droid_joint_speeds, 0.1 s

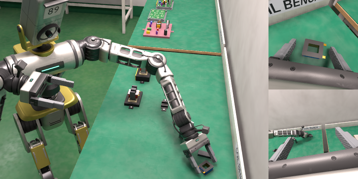R joints 57 23 -14 131 -117 83 14, 425 -54 427, 60 77 -21, 79 -61 5, 110. L joints 73 52 -99 66 -130 23 49, 654 403 25, 75 4 -66, 6 -100 0, 87. Torso joints 389. Base. Camera 1158 -281 972, -68 45 -58, 55 83 0

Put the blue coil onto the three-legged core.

[0.00, 0.00, 0.00, 0.00, 0.00, 0.00, 0.00, 0.00, 0.00, 0.00, 0.00, 0.00, 0.00, 0.00, 0.00, 0.21, 0.000, 0.000, 0.000, 0.00]
